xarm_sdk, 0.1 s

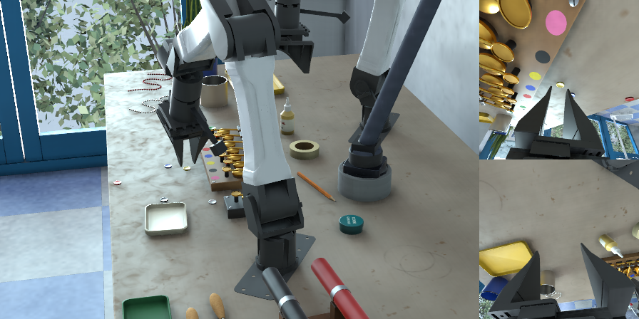R 252 -348 115, 5 4 -100, -56 83 1, 75. L 355 44 23, 30 -26 -92, 65 76 -1, 26. Camera -344 1312 705, 38 -82 -43, -91 -41 -3
right.set_servo_cartesian([251.6, -348.1, 115.0, 179.4, 3.7, -146.1])
right.set_gripper_position(845)
left.set_servo_cartesian([355.3, 44.3, 23.3, -179.6, 23.3, 139.4])
left.set_gripper_position(300)

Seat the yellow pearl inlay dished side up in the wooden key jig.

right.set_servo_cartesian([251.7, -348.2, 114.9, 179.5, 3.6, -146.2])
left.set_servo_cartesian([357.0, 43.0, 17.0, -179.6, 23.3, 139.4])
left.set_gripper_position(255)
